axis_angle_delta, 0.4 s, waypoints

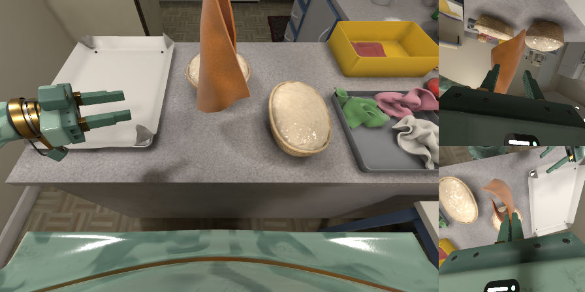R 467 13 410, -1 18 -98, -4 98 18, 3. L 378 201 212, 45 -86 -26, 89 46 0, 49. Base. Head 0 60. Camera 119 0 498, 50 0 -87, 0 -100 0

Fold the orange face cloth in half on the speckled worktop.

right position: -0.2 -0.2 -0.2; rotation: -0.48 0.02 0.88 1.6; gripper: 0.0
left position: 0.1 -0.1 -0.1; rotation: 0.85 0.19 0.49 0.3
base: 0.0 0.1 0.0
